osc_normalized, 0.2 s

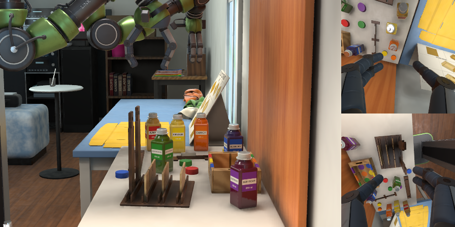R 389 -110 344, -8 1 -100, -99 8 8, 59, tips 0 -39 145, 12 37 146, -12 37 146. L 512 424 327, 0 0 -100, -17 98 0, 60, tips 0 39 146, 12 -38 147, -12 -38 147. Base. Camera 475 -1487 425, -2 99 -15, 100 2 0

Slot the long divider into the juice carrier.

[-0.001, -0.004, -0.098, 0.000, 0.000, 0.000, 0.05, 0.000, 0.000, 0.000, 0.000, 0.000, 0.000, 0.000, 0.000, 0.000, -0.002, -0.004, -0.093, 0.000, 0.000, 0.000, 0.04, 0.000, 0.000, 0.000, 0.000, 0.000, 0.000, 0.000, 0.000, 0.000, 0.000, 0.000, 0.000]
